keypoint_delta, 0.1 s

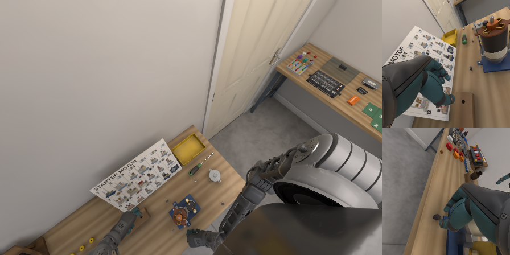R 14 982 -172, -11 96 27, -93 0 -37, 11, tips 15 28 124, 16 65 125, 6 43 74, -10 40 66. L -275 853 -99, 0 100 0, -37 0 -93, 38, tips 15 -20 124, 23 -73 125, 6 -73 125, -10 -40 66. Base. Camera 1026, 0 90 43, 100 0 0

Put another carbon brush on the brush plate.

R500516500504501501496500498t500500500i500500500m500500499r500500500 L500500500501500505498500496t500500500i500499500m500500500r500500500 B500500500
